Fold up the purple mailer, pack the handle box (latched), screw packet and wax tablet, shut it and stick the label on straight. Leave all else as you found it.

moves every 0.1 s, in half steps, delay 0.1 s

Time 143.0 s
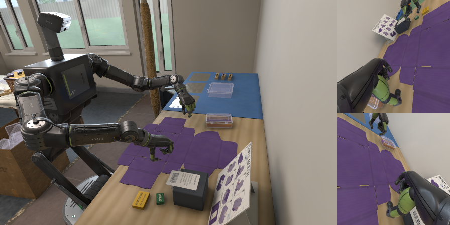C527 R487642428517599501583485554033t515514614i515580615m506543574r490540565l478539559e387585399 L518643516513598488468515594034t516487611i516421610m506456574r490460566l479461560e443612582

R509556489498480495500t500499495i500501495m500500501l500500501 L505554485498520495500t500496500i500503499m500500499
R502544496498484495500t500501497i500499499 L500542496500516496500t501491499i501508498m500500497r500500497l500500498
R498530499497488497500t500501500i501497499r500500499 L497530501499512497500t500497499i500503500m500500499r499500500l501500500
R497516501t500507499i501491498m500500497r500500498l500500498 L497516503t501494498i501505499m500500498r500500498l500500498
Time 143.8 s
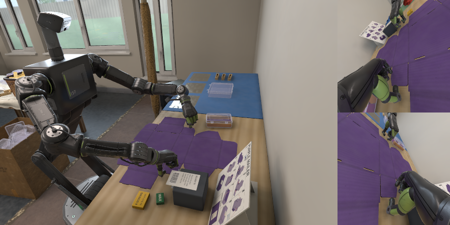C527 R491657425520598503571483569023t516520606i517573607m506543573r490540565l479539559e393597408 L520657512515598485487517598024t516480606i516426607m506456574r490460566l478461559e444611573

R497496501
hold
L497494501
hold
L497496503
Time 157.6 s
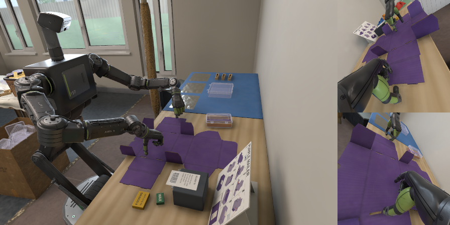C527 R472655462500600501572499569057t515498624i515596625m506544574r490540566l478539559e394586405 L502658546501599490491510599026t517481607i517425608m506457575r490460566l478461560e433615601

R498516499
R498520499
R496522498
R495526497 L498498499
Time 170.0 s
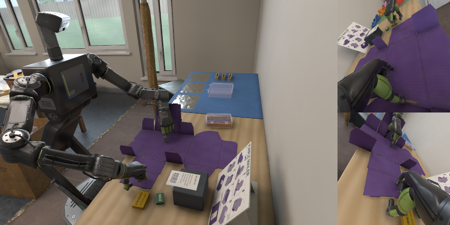C527 R457658410508599508567489573026t517518607i516575607m506544574r490540566l478539560e369590392 L483657495501600499485502599058t515504625i515406626m506456574r490460566l479461559e436622577

Lt500487501i500509501m500500497r500500497l501500497
Li500508501m500500497r500500497l501500497
R504502502 Lt500489501i500506501m500500497
R505518503 Lt500490501i500505501m500500497r500500497l500500498
R507534503 Lt500491501i500504500m500500497l500499498
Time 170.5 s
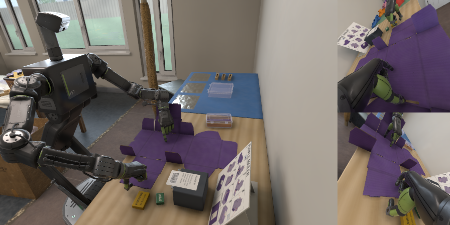C527 R457658410508599508567489573026t517518607i516575607m506544574r490540566l478539560e370591392 L483657495501600498485502599058t515504624i515406626m506456569r491460561l480461555e436622577

R507526508 Lt500493501i500503500m500500497r499499498
R506510511 Lm500499498l500499499
R504508515t499500500 Lt500494501i500502501m500499500r499498500l500499501
R505508518 Lt500495501i500501501m500500502r500499502l500500502
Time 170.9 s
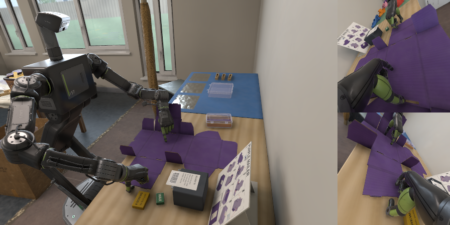C527 R458662411508599507567489573026t516518606i516575607m506544574r490540566l478539560e371593393 L483657495501600499485502599058t515504624i515406626m506456566r490460559l479460553e436622577

R505508513 Lt500496501m500501503r500500503
Rt501500500 Lm500501503l500501502
Lt500492501i500504500
Lt501488501i501508500m500500499r500499499l500500499
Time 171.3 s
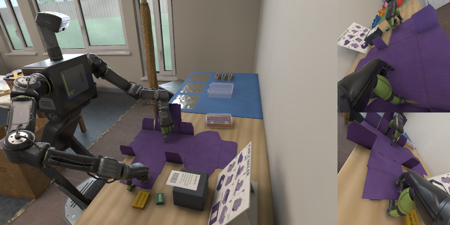C527 R458662412508599507567490573026t515518606i516575607m506544574r490540566l478539560e371593394 L483657495501600498485502599058t515504624i515407626m506457569r490459561l478460556e436622577

Rt502500500 Lt501484502i501511501m500500497r500499497l501499498
R502506510 Lt501486502i501509501
R503506512 Lt500490501i500506501m500500497r500499497l501499498
Rt502501500 Lt500492501i500504501m500499498l500499498
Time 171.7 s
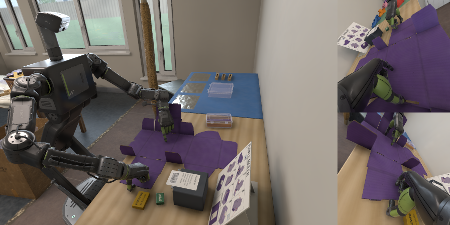C527 R459662413508599507567490573027t515517607i516575607m506544574r490540566l478539560e371593394 L483657495501600498485502599058t515504624i515406626m506457567r490458559l479459554e436622577

Lt500493501i500503501m500499499r500500499l500500499
Rt503502500 Lt500494501i500502500m500500501r500500501l500501501
Lm500500503r500501502l500501502
R504506511 Lt500491501i500504500m500500502
R502496510 Lt500492501i500503501
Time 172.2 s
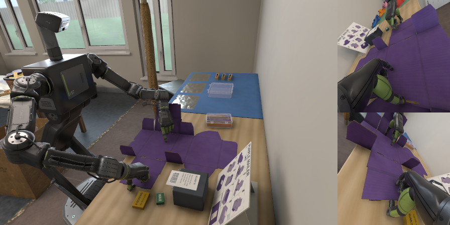C527 R459662413508599507567490573027t515517607i516575607m506544574r490540566l478539560e371593394 L483657495501600498485502599059t515504624i515406626m506456567r490458559l478460554e436622577

R502486510503500503500t503503499 Lt500494501i500502501
R505480509 Lt500495501i500501500m500500501r500500501l501500501
R504478511 Lm500500502r500500502
R504476515t503503498e498484495 Ll501500502
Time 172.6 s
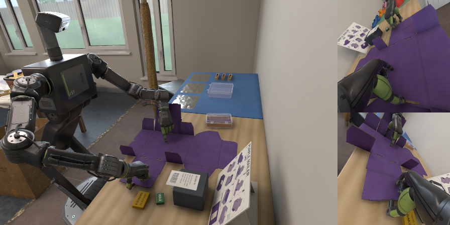C527 R459659413506600508567490573027t516517607i516575607m506544574r490540566l478539560e371592393 L483657495501600498485502599059t515505624i515407626m506456568r490459560l479460555e436622577

R507474519t503503498e503480495 Lt500496501i500499500m500500502r500500502
R507472523e500486496 Ll500501502
R507472528t503504498e499490497 Lm500501502r500501502
R510472531e505488498
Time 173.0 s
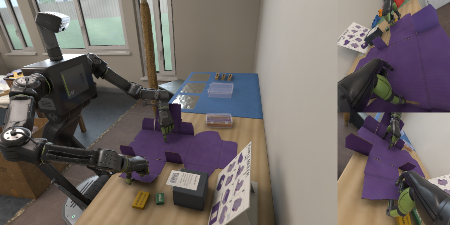C527 R459653414506600507567490573027t516518607i516575607m506544574r490540566l478539560e371588392 L483657494501600498485502599059t515505624i515407625m506456570r490459562l479460557e436622577

R513474534 Lt500497500i500498500m500500502l500500501
R513476539 Lr500500501
R512482541
R510494531 Lm500500501
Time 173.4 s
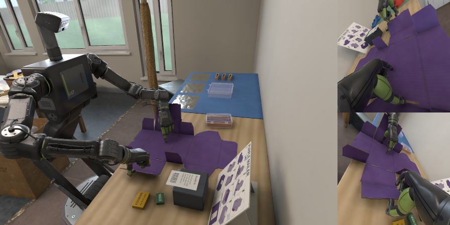C527 R461646419507600507567490573025t517519606i516575607m506544574r490540566l478539560e372585391 L483657495501600498485502599059t514505624i515406626m506456572r490460564l479461558e436622577

hold
Rt501501500 Ll500500501
Rt500500501
R501512507t499499501 Lr500500501
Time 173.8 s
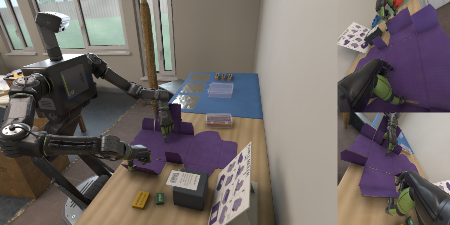C527 R461645420506600508567490573023t518521605i516575607m506544574r490540566l478539560e372584392 L483657495501600499485502599058t514504624i515406626m506456573r490460564l479461558e436622577

R493510486
R486512463t499499501
R486526449503500497500
R487544452506500496500t499499500
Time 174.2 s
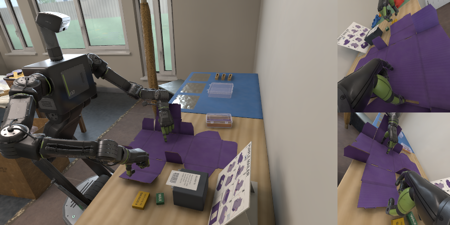C527 R459647415506599508567490573025t517520606i516575607m506544574r490540566l478539560e371585391 L483657495501600498485502599058t515504624i515405626m506456573r490460565l478461559e436622577

R491558472508500497500t499499500
R499558493508500497500
R505542509505500498500
R509522519
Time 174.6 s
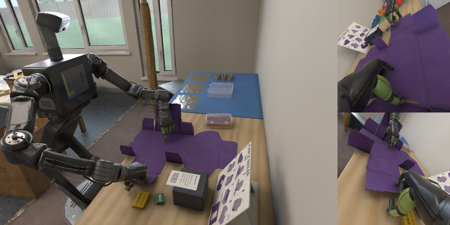C527 R457659410509599514567484573026t516518606i516575607m506544574r490540566l478539560e370592393 L483657495501600498485502599059t515504624i515406626m506456573r490460565l478461559e436622577

R510506527497500501500e508496502
R509502528e509490500
R508498517497500501500
R504498506
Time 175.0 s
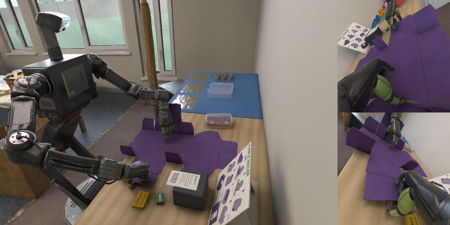C527 R459661415508599513567484573026t516518606i516575607m506544574r490540566l478539560e372593394 L483657495501600498485502599059t515504624i515406626m506456573r490460565l478461559e436622577

hold
R502500501
R502494501
R504466506495500502500
R506434511489500504500
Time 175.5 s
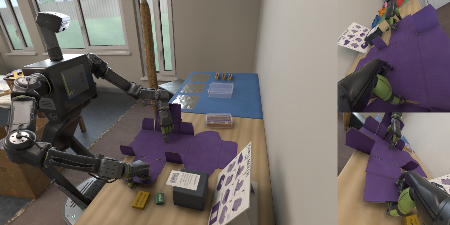C527 R459660415508599513567485573026t516518606i516575607m506544574r490540566l478539560e372592394 L483657495501600498485502599059t515505624i515406626m506456573r490460565l478461559e436622577

R510418522492500503500
R512416532
R517418545
R520424553e518464499
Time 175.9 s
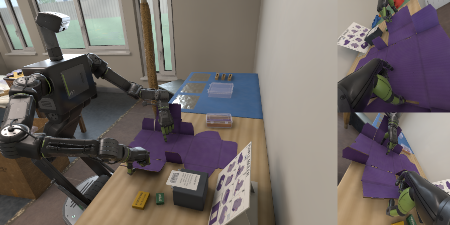C527 R461644420507599508567489574026t516518606i516575607m506544574r490540566l478539560e371584391 L483657495501600498485502599059t515505624i515406626m506456573r490460565l478461559e436622577

R520444553505500498500e519474502
R518460548511500496500
R517468545512500497500
R518468548515500496500t501500500
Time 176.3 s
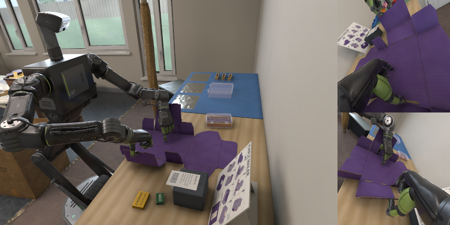C527 R464631431508599512567486573026t516518607i516575607m506544574r490540566l478539560e374579391 L483657495501600498485502599059t515505624i515406626m506456573r490460565l478461559e436622577

R524470564523500493500
R530472584531500490500
R532484594534500489500
R531496591534500489500t501501500e525540522
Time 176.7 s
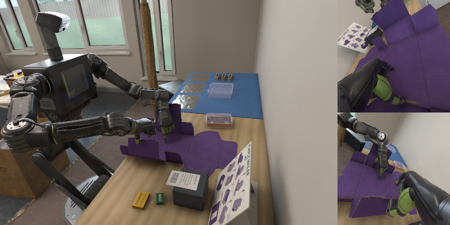C527 R469624445513595528566470569026t516518607i516575607m506544574r490540566l478539560e378582393 L483657495501600498485502599059t515505624i515406626m506456573r490460565l478461559e436622577

R527510576528500491500
R523522561521502492500
R520526553518502495500
R518530552519500493500t500499500
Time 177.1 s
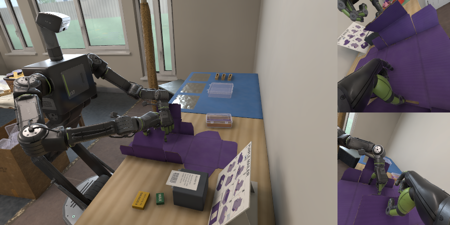C527 R475625463520586547563452561025t517519606i516575607m506544574r490540566l478539560e383591399 L483657495501600498485502599059t515504624i515406626m506456573r490460565l478461559e436622577

R521548560526500492500
R522564563528500491500
R514548542519502493500
R505514513505502498500
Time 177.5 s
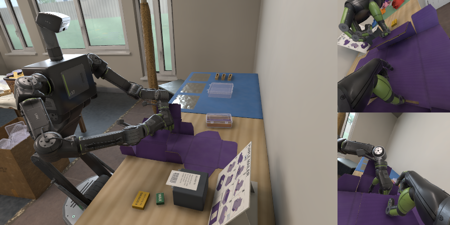C527 R480634476524575562560439552025t517519606i516575607m506544574r490540566l478539560e386607409 L483657495501600498485502599059t515504624i515406626m506456573r490460565l478461559e436622577

R500460491488500503500t499498500e512446470
R497422483472498507500t498494503i499504502
R497420479472500509500t498494503
R494438480479500508500t499496502 L497528507
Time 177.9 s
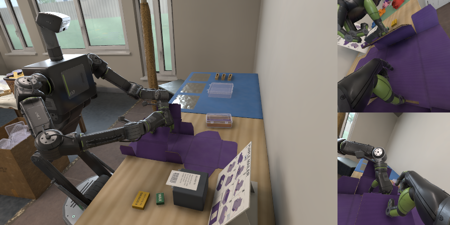C527 R480627476523580556561443556028t516517607i516576608m506544574r490540566l478539560e388598405 L483657495501600498485502599059t515504624i515406626m506456573r490460565l478461559e436622577

R493442481483500508500t500499500 L497510507
R489446482484500506500t500502500 L497492503504496502500
R460468482480496506500t500505500i500497499m500500499r500500499l501500499e481436474 L495488491502486501500
R424492483476494504500t500509499i501492498m500500497r500500497l501500497 L492490479501476498500t500501500i500499500m500500501r500500501l500500501
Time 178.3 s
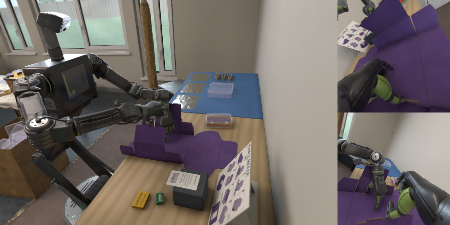C527 R478615471519588544564455563033t515513609i516579609m506544574r490540566l478539560e389582400 L483657495500600500484500599057t515502624i515404625m506456573r490460565l478461559e436622577

R406500483476494504500t501503498i501498499m500500501r499500500l501500500 L488494473501470498500i500499500
R423502486480496504500t501507497i501494497m500500499r500500499l500500499 L490494478500474500500m500500501
R463502494t501498499i500503500m500500502r500500502l500500502 L496496489
Rr500500501
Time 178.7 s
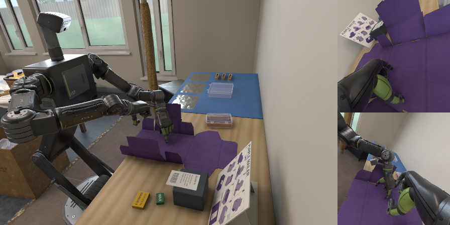C527 R461615467514595529563469571023t516520607i517574607m506543573r490540565l479539558e379572393 L482656490500600500465500594058t515503624i515403625m506456574r490460566l478461560e434624574

R503500503499498502500t500496500
R501498503
hold
hold
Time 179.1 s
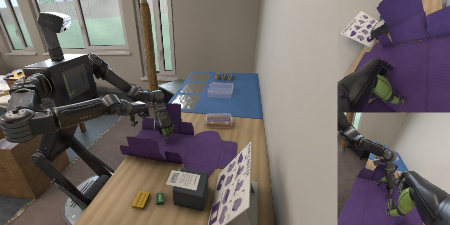C527 R461615467513595528563470572027t516518606i516576608m506544574r490540566l479539560e379572392 L482656490500600500465500593058t515503624i515403625m506456574r490460566l478461560e434624574

R488498501498500499500 L496498500500498500500
R478498499496500498500t500501500i500498500 L496498500500494500500
R455504493490498502500i500498499 L493498490498486499500
R430512485480496504500t500500501i500499500 L494498480498476499500
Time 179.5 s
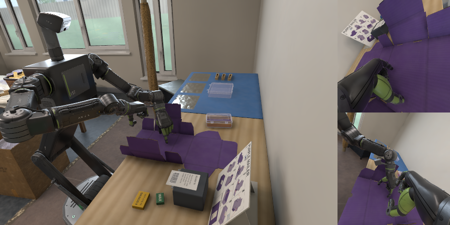C527 R458615466514595527562471572027t516518606i516576608m506544574r490540566l479539560e377571392 L482656490500600500463500593058t515503624i515403625m506456574r490460566l478461560e434624574

R420524478476494504500t500503499i500497499 L493506481500480500500
R426538475478494505500t501500500i500499500 L494518493
R444556474477494507500t500503499i500497499 L499526502
R462572474475494506500t500500501i500499500e491502496 L500530504
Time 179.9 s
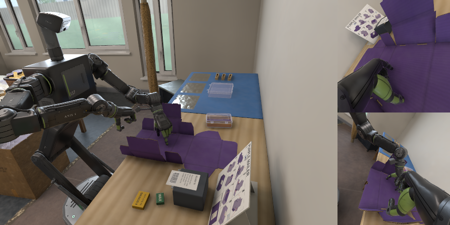C527 R443621461510599512560484578023t516520606i517573607m506544574r490540566l479539560e367569388 L481657486500600499452501587058t515503624i515404625m506456574r490460566l478461560e432626571

R476574476478494505500t500504500i500497501 L499534506
R487562481482494505500i500497501 L498534508504500502500t500497501
R491548485485496504500t500501499i500499500
R496534489490498502500t501506499i501495498m500500498r500500498l500500499 Lt500496501
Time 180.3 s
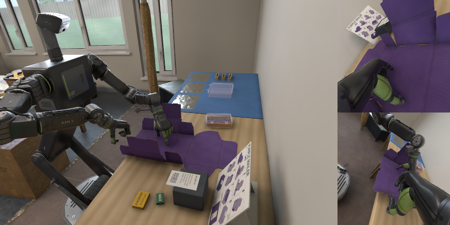C527 R435636455506600496557500582020t516522606i517571608m506544574r490540566l479539560e367570388 L481657485501600498452502587060t515505624i515405626m506456574r490460566l478461560e432627570

R498518495495498502500t500499500i500499500m499500500r500500499l500499500 Li500497499
Rt501504499i501495499m500500499r500500499l500500499 Lt500495501
Rt500499501i500502501m500500501r500500501l500500501 Lt500494501i500496499
R504500502 Lt501494501
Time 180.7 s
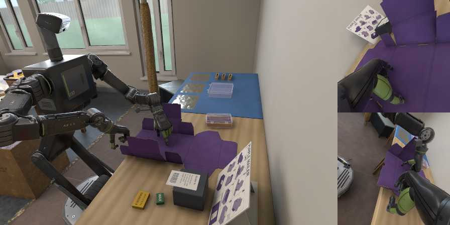C527 R434641453505600491556504583016t517525606i517568607m506543574r490540565l478539559e367572388 L481657485501600498452502587060t515505624i515405625m506456574r490460566l478461560e432627570

Lt501493501
R507514510500502500500 Li500496500
R511534520t501502500i500498500
R511544523t500503499i500497499l501500499 Lt500493501
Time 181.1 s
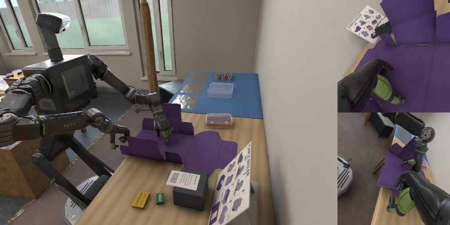C527 R435642454505600491557504582017t517524607i517569608m506544574r490540566l478539560e368572388 L481657486501600499452501588059t515505624i515405625m506456574r490460566l478461560e432627570

R508544517t500501500i500499500l501500500 Li500496499
R505528509t500504499i500496499m500500499r500500499l500500499 Lt500493501
Rt500499500i500500501m500500501r500501500 Lt500492502
Rt500503499i500496499m500500499r500500499
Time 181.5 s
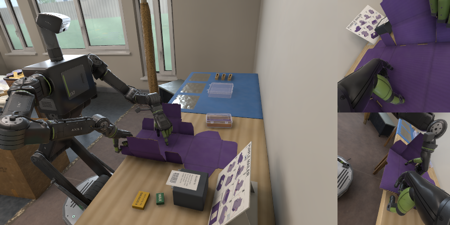C527 R436651457505600491557505582013t517527606i517567607m506543574r490540566l479539560e373577390 L481657486501600499452501588059t515504624i515404626m506456574r490460566l478461560e432627570

Rt501509496i502491496m500500497r500500497l501501498
Rt500500501i500499500m500500499r500499500l501500500 Lt500491501
Rt500502502i500497502m500500502r500500501
Rt500495502i500498503r500500502
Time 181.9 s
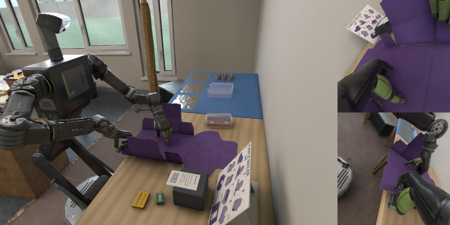C527 R436651457505600491557504582005t518532604i519561605m506543572r490540564l479540558e373577390 L481657486500600499452501587059t515504625i515403625m506456574r490460566l478461560e432627570

Rl500500501
Ri501495500 Lt500491501
Rt500499500i500495500 Lt500490501
Ri500495500
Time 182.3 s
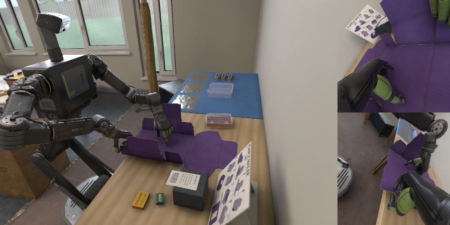C527 R436651457505600491557504582008t517528606i519558608m506543574r490540566l479539559e373577390 L481657486500600499452501587059t515504624i515403625m506456574r490460566l478461560e432627570

Ri500495500
Rt500505499i501496498m500500499
Rt500501500i500498499m500501500 Lt500489501i500498500
Rt500505500i500498500
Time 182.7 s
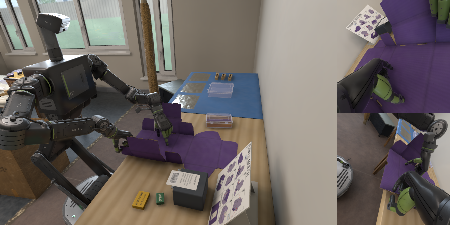C527 R436651457505600491557504582004t517529606i519553608m506543574r490540566l479539560e373577390 L481657486500600499452501587059t515504624i515403625m506456574r490460566l478461560e432627570

Rt500505500
Rt500505500
Rt501504498i501496497m500500499 Li500499499
Rt501510494i502489492m500500497r500500497l500500498 Lt500489501
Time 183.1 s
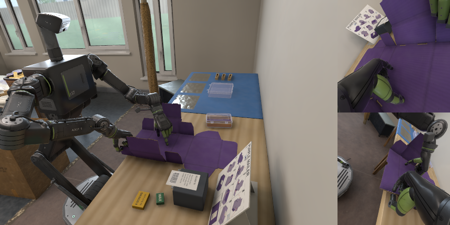C527 R436651458505600491557504582000t517533607i519552608m506544574r490540566l479539560e373577390 L481657486501600499452501588059t515504624i515403626m506456574r490460566l478461560e432627570

Rt502516490i504483487l501500497
Rt502517489i504482486m500500497r500500497
Rt502518489i504481486m500500497r500500497l501501497 Lt500488502
Rm500500497r500500497 Li500500501
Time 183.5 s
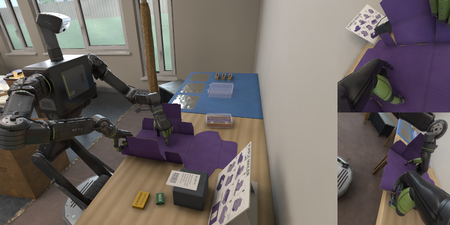C527 R436651458505600492557504582000t517535606i519552608m506544571r490540563l479539557e373577390 L481658486500600499452501587060t515504624i515402625m506456574r490460566l478461560e432627570

Rm500500497r500500497l500500498 Lt500488502i500501501
Rm500500497r500500497l500500498
R507498503497502501500 Lt500488501
R511494514m500500497r500501497l500501498 L497534505t500487501i500501500
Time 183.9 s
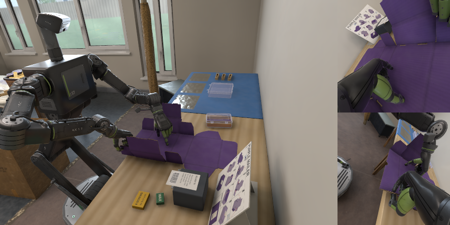C527 R436651458505600492556504583000t517535606i519552608m506544567r490540560l479540554e373577390 L481657486500600499452501587059t515503624i515403625m506456574r490460566l478461560e432627570

R518490517496500500500
R526486514496500500500m500500497l500501498
R535482510495500497500 Li500502500
R542480504493500497500r499501499l500501499e531484514
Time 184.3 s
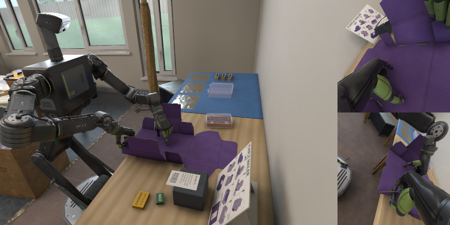C527 R439648461505599489556506582000t517535606i519550608m507545564r490541557l478541552e377576392 L481657486500600499452501587059t515503624i515402625m506456574r490460566l478461560e432627570

R549482498491500496500e531482514
R555486495490500493500e532484517 Li501504501
R554490492490500493500r500502499e531492519
R556496488490500493500 Li503505502
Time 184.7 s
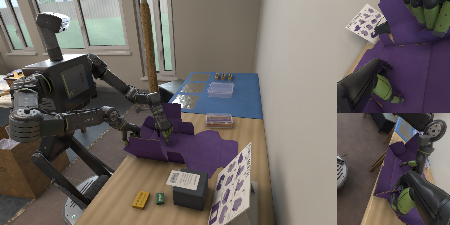C527 R447645461508598483556509582000t515536606i519551609m507545563r490542556l478542551e384573395 L481658486500600500451500587058t514502624i513401624m506456574r490460566l478461560e432626570

R552506487492500494500
R551514484491500496500 Li503506502
R543518487491500496500t508517490
R535520490493500497500 Lt501489502i503507502
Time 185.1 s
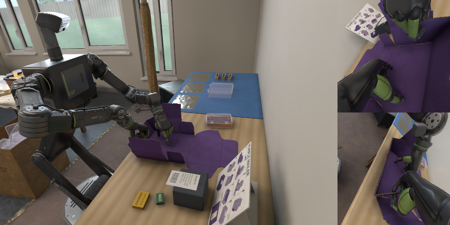C527 R458645458511597477556513582000t512536606i519550608m507545563r490543556l478542551e389573399 L481657486500600500451500587058t515502624i514401625m506456574r490460566l478461560e432626570

R526516492495500497500
R515510496t509516491i504486489 Li503507501
Rt505508496i502493496 Li503507501
R504500500t500499500i500501501 Lt500489501i503507501
